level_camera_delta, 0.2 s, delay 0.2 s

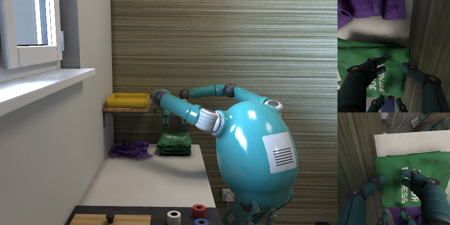R 108 574 2141, 0 100 0, -1 0 -100, 34, tips 0 -26 146, 12 25 147, -12 25 147. L -14 572 2149, 0 100 0, 3 0 100, 34, tips 0 26 145, 12 -25 146, -12 -25 146. Base. Camera 702, 0 21 98, 100 -1 0

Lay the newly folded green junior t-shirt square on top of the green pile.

R502482489500500500501t500501500i500500500m500500500 L501482488501500502501t500500500i500500500m500500500
